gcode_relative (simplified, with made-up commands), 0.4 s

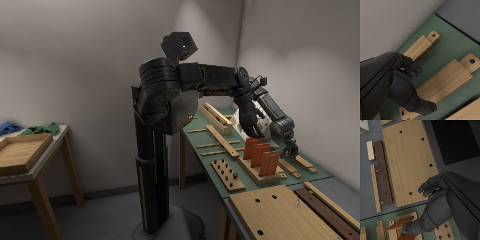R 490 -70 348, 44 65 -62, 17 -74 -65, 63, tips 13 1 104, 18 77 106, 3 77 106, -10 77 102, -23 78 90. L 605 268 54, -15 -16 -98, -69 -69 22, 61, tips 12 -2 104, 18 -76 106, 3 -76 106, -11 -77 102, -23 -78 90. Base. Camera 566 -758 640, -49 78 -39, 85 53 0

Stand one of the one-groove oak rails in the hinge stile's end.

T2 G91 G1 X-1.8 Y-1.8 Z-11.2
